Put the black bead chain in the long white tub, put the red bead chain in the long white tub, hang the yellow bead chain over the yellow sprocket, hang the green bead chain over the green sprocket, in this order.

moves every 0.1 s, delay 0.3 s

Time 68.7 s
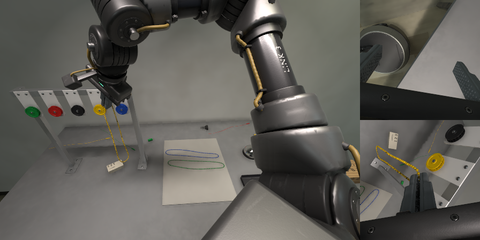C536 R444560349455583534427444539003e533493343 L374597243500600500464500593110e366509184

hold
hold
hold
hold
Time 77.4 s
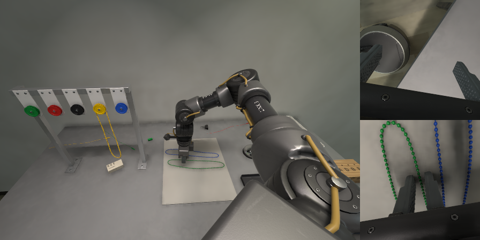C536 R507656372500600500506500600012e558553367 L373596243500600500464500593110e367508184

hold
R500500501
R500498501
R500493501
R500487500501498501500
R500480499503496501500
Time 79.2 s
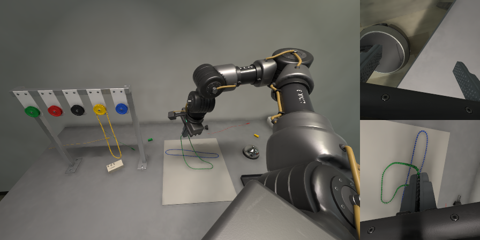C536 R508609372475592530460462583003e582535358 L373597243500600500464500593110e366509184

R480453486509484502500e499473492
R474458482507487500500e484466496
R468463478504489498500e472458496
R461469474502492496500e459450495
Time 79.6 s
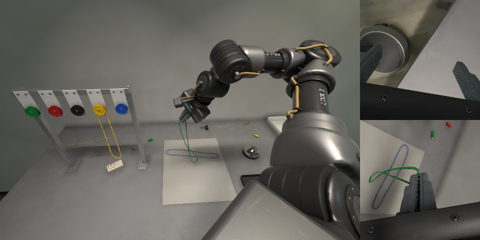C536 R504587369460584537442445561003e591530353 L373597243500600500464500593110e366509184

R455474472501494495500e448449493
R449478471500496495500e438453492
R445483472499497495500e434460490
R443487474e433468488
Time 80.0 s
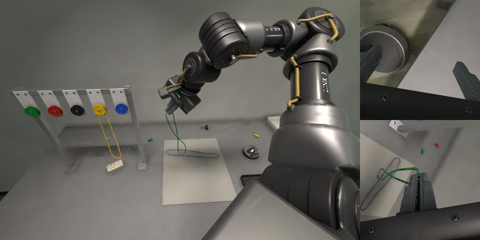C536 R490572360458583536433445549003e581513351 L373597243500600500464500593110e366509184

R441488478500498498500e435476486
R439489482501498500500e439484485
R438490487502498502500e443491485
R435491491503497504500e446496486
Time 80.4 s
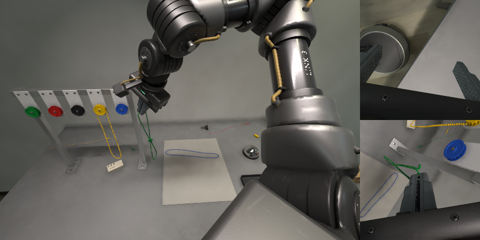C536 R468566349462586534428449547003e554496347 L373597243500600500464500593110e367509184

R434493495504497506500e449501487
R434495499505497507500e453505488
R434495502505497509500e455510490
R435495505505498509500e457515493
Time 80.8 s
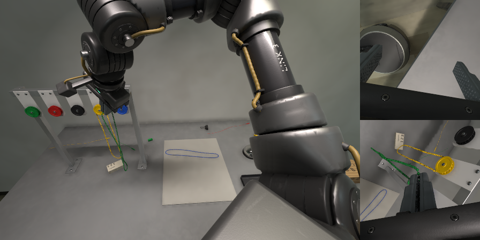C536 R442562344459584535427447543003e530491341 L373597243500600500464500593110e366509184

R437496505505498509500
R442497505505498509500
R447497505505497509500
R456497505505498507500
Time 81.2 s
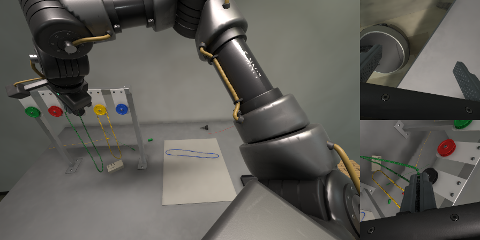C536 R415561345449577538432437537003e510495336 L373597243500600500464500593110e366509184

R463497505504498506500
R471498504503499505500
R477497504502499504500
R485498503502500503500
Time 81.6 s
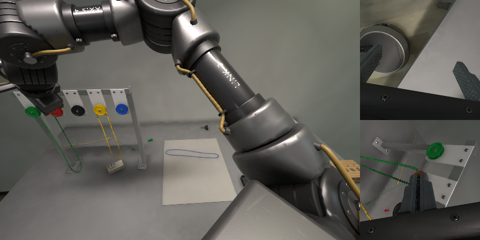C536 R395560346441570541437429531003e496501332 L374597243500600500464500593110e366509184

R492499502
R497499501
hold
hold
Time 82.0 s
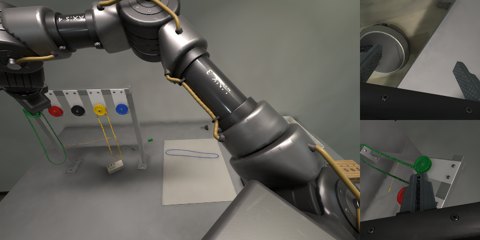C536 R386559347437566542440425529003e490504329 L374597243500600500464500593110e367509184

hold
hold
R501500501
hold
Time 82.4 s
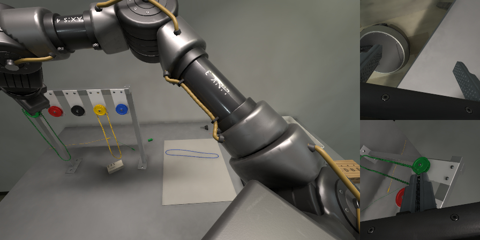C536 R385559347437565542441425528003e489505328 L373597243500600500464500593110e366509184

hold
hold
hold
hold
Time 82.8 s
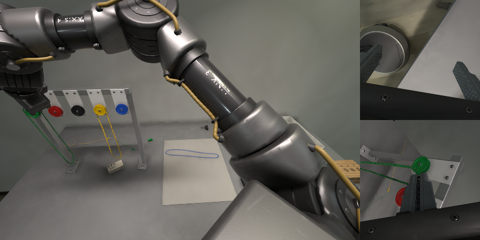C536 R386559347437565542441425528003e489505329 L373597243500600500464500593110e366509184

hold
hold
hold
hold
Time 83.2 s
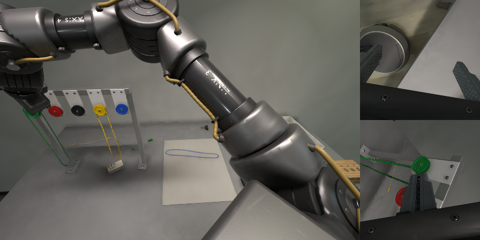C536 R386559347437565542441425528003e489505329 L373597243500600500464500593110e366509184

hold
hold
hold
hold
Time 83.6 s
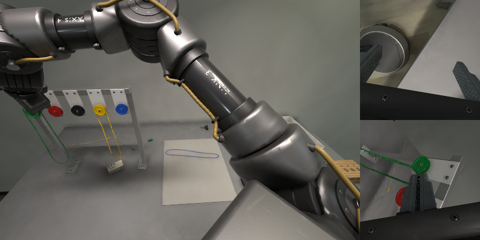C536 R386559347437565542441425528003e489505329 L373597243500600500464500593110e366509184

hold
hold
hold
hold
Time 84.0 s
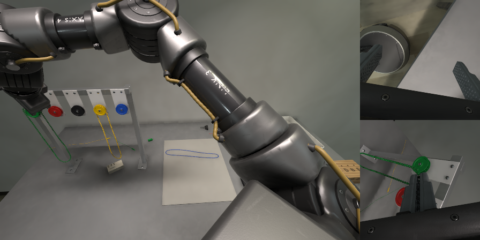C536 R386559347437565542441425528003e489505329 L373597243500600500464500593110e366509184

hold
hold
hold
hold
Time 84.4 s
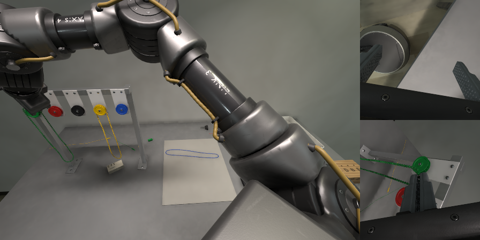C536 R386559347437565542441425528003e489505329 L373597243500600500464500593110e366509184

hold
hold
hold
hold
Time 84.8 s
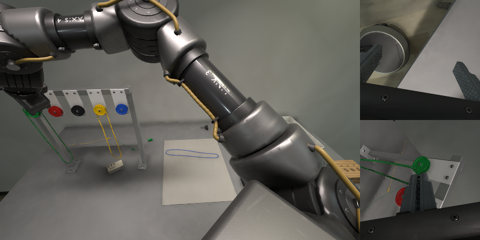C536 R386559347437565542441425528003e489505329 L373597243500600500464500593110e366509184

hold
hold
hold
hold
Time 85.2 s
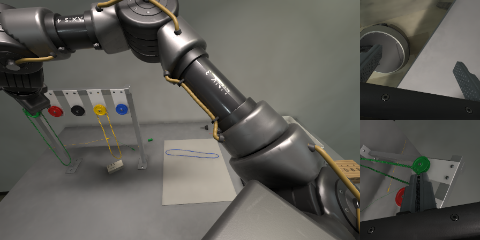C536 R386559347437565542441425528003e489505329 L373597243500600500464500593110e366509184

hold
hold
R491501500
R481502499
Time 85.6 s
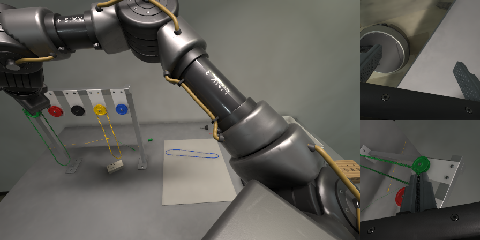C536 R386559347437565542441425528003e489505329 L373597243500600500464500593110e366509184

R473503499
R470503499
R470503499
R471502501
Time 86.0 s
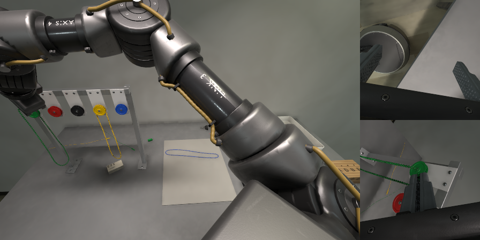C536 R382559347437565542441425529003e486506326 L373597243500600500464500593110e366509184

R476503507
R482503513
R492504517
R501503516
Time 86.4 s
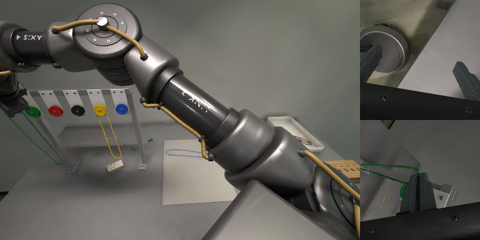C536 R369561348437566542440425528003e476512318 L373597243500600500464500593110e366509185

R511501511
R518498505
R521497501
R521498500
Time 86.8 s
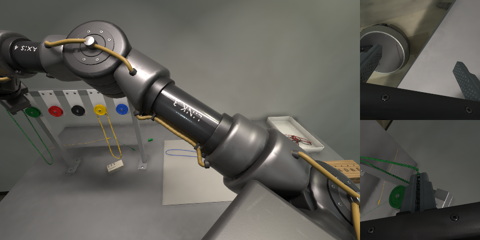C536 R366563354437565542441425528003e471518315 L374598243500600500464500593110e367509184

R520499501
R519500501
R519503501
R519506500
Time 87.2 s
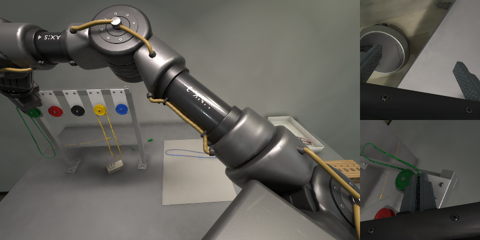C536 R374562354437565542441424528003e479513323 L373597243500600500464500593110e366509184

R518508500
R515510499
R509507500
hold
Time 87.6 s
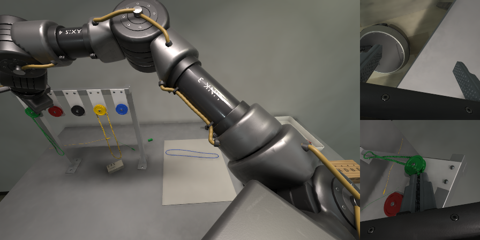C536 R382563354437565542441424528003e486510329 L373597243500600500464500593110e366509184

hold
R500500499
hold
hold
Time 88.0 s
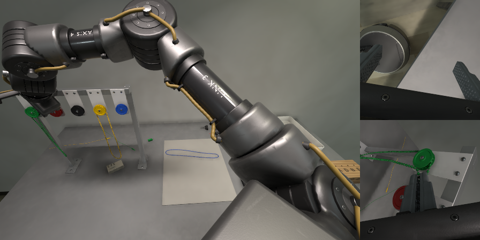C536 R385566354437565542441425528003e489510332 L373597243500600500464500593110e366509184

hold
hold
hold
hold
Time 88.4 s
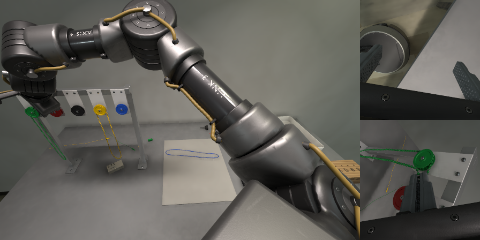C536 R385566354437565542441425528003e489509332 L373597243500600500464500593110e366509184

hold
hold
hold
hold
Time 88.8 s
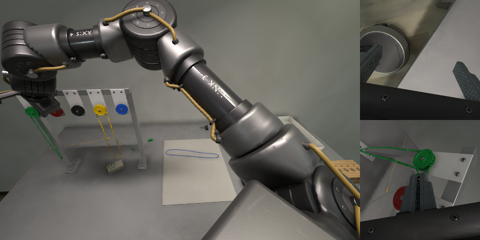C536 R385566354437565542441425528003e489509332 L373597243500600500464500593110e366509184

hold
hold
hold
hold
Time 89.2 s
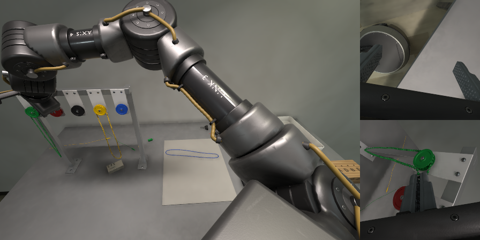C536 R385566354437565542441425528003e489509332 L373597243500600500464500593110e366509184

hold
hold
hold
hold
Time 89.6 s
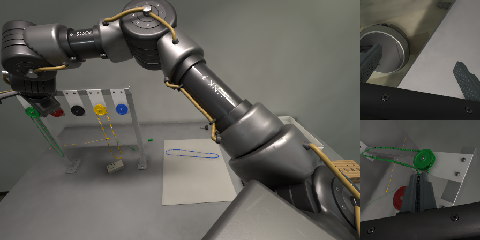C536 R385566354437565542441425528003e489509332 L373597243500600500464500593110e366509184

hold
hold
hold
hold
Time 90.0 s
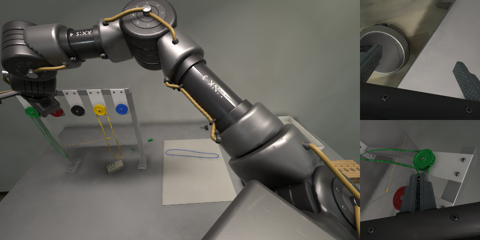C536 R385566354437565542441425528003e489509332 L373597243500600500464500593110e366509184

R500500500500500500515
hold
hold
hold
R503499497
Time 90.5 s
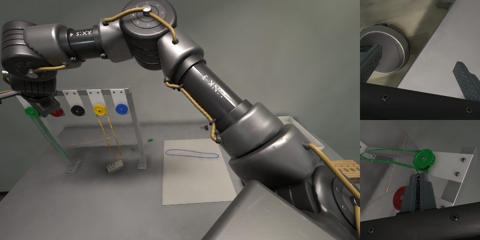C536 R385566354437565542441425528009e489509332 L373597243500600500464500593110e366509184

R507497492
R512494485
R516491478
R517491477
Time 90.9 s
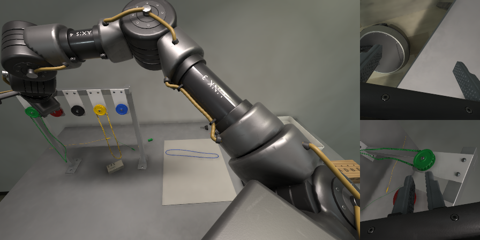C536 R385566354437565542441425528018e489509332 L373597243500600500464500593110e366509184

R515493481
R510496488
R504498494
hold
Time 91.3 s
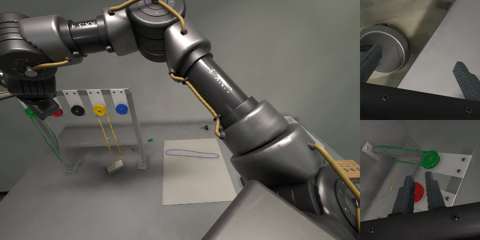C536 R391563346437565542441424528018e493505332 L373597243500600500464500593110e366509184

hold
hold
hold
hold
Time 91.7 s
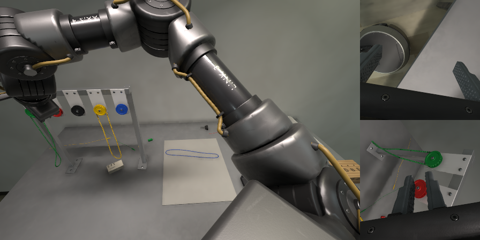C536 R393562343437565542441425528018e494503332 L373597243500600500464500593110e366509184

hold
hold
hold
hold
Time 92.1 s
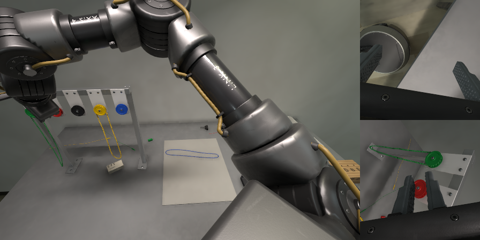C536 R393562343437565542441425528018e494503332 L373597243500600500464500593110e366509184

hold
hold
hold
hold
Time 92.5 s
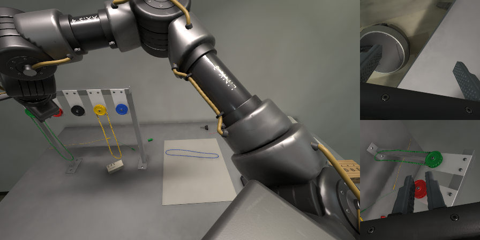C536 R393562343437565542441425528018e494503332 L373597243500600500464500593110e366509184

hold
hold
hold
R506497493500500500540
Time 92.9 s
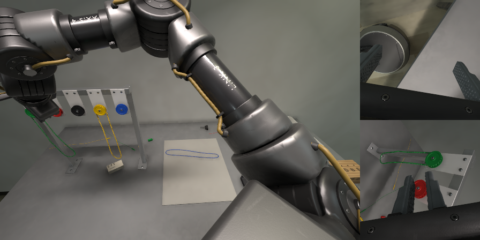C536 R393562343437565542441425528018e494503332 L373597243500600500464500593110e366509184

R512494484500500500540
R520490473500500500540
R526487466500500500540
R529487463500500500540
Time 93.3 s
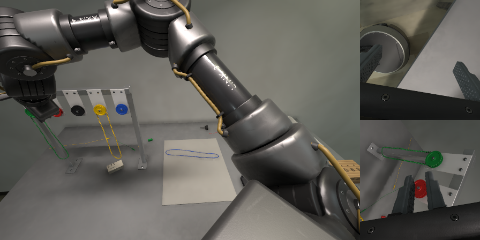C536 R394562342437565542441425528018e495502331 L374597243500600500464500593110e366509184

R527488465500500500540e512478486
R522490472500500500540
R515493479500500500533
R508497489
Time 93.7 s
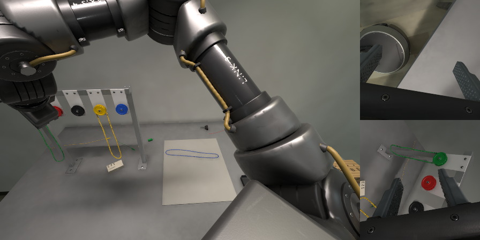C536 R402558332437565542441424528055e499495329 L373597243500600500464500593110e366509184

hold
hold
hold
hold
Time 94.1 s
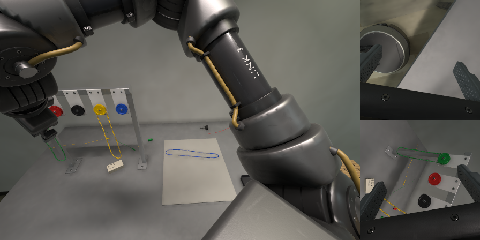C536 R410554321437565542441424528110e501490325 L373597243500600500464500593110e366509185

hold
hold
hold
hold
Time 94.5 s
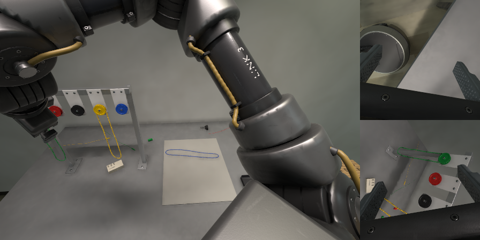C536 R410554321437565542441424528110e501490324 L373597243500600500464500593110e366509184

hold
hold
hold
hold
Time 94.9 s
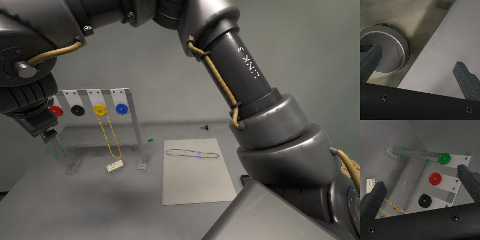C536 R410554321437565542441424528110e501490324 L373597243500600500464500593110e366509184

hold
hold
hold
hold
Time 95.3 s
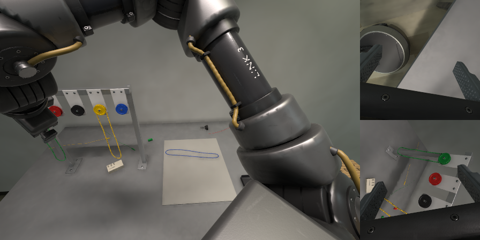C536 R410554321437565542441424528110e501490324 L373597243500600500464500593110e366509184

done
